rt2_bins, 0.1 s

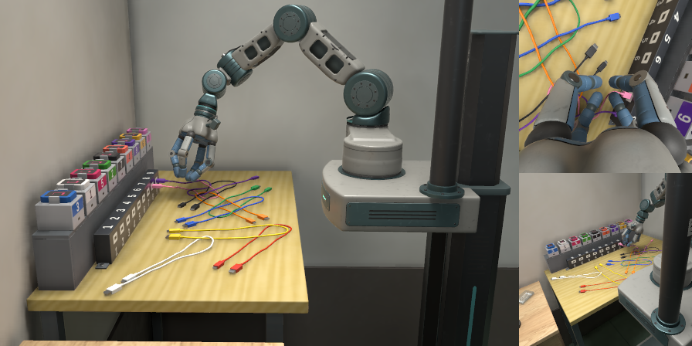R 531 -154 78, 26 43 -87, 94 -31 13, 24, tips 0 -21 158, 21 0 157, 0 22 157, -21 0 157. Base. Camera 267 1257 479, 5 -96 -27, -100 -5 0

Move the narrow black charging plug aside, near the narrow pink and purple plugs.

0 129 132 124 134 125 128 217 128 128 128 128 128 128 128 128 128 128 128 128 128 128 128
